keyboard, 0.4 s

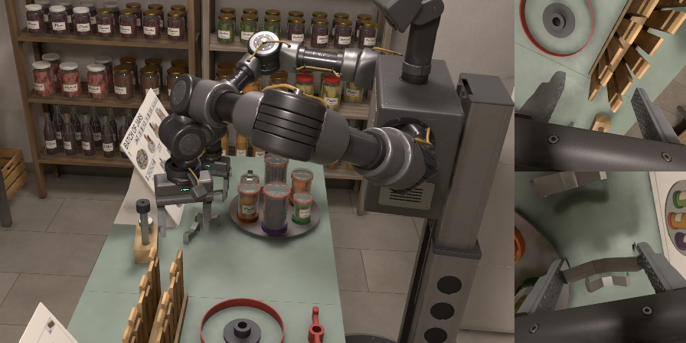R -107 934 1489, -1 100 0, -98 -1 17, 82. L -121 692 964, 0 100 0, -97 0 -23, 77. Base. Camera 993, 2 50 87, 100 -4 0

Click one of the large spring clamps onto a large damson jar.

R> d51 r84 s29 e22 x10
